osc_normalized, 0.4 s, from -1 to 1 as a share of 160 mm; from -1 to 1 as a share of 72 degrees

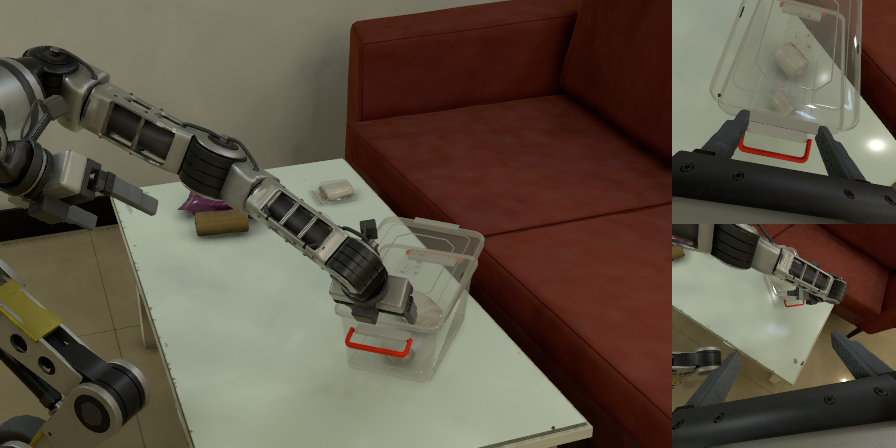R 357 -18 810, 34 69 -64, 92 -8 39, 110. L 577 315 543, -10 68 -73, 99 10 -4, 81. Camera 1128 -915 1338, -41 80 -43, 89 45 -2

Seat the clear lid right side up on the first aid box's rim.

[0.000, 0.000, 0.000, 0.000, 0.000, 0.000, -1.00, -0.012, -0.044, -0.014, 0.017, -0.007, -0.017, -0.29]
